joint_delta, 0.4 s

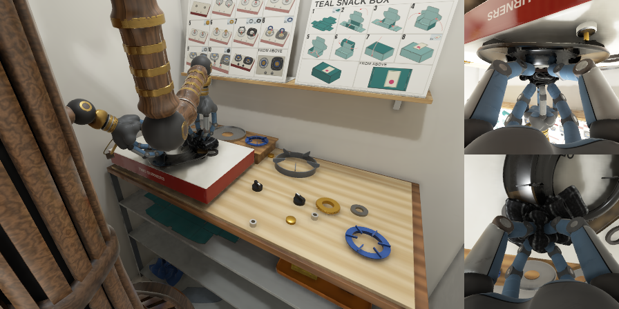R joints -1 3 1 106 4 -112 -32, 532 -222 961, -5 7 -100, 83 55 0, 16, tips 0 -21 176, 18 -2 175, -3 14 174, -21 -4 177. L joints 0 -30 -21 118 25 -48 -92, 419 -83 968, 50 -61 -61, 27 78 -56, 39, tips 0 29 178, 30 0 179, 0 -30 179, -29 0 179. Torso joints 615. Base. Camera -374 -473 1362, 88 11 -47, 12 -99 -1

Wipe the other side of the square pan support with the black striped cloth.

R511475510521501498484485t500533475i457503462m504458462r548504459 L499502501492501505497507t500507503i508510503m500500500r500500500 T499 B500500500
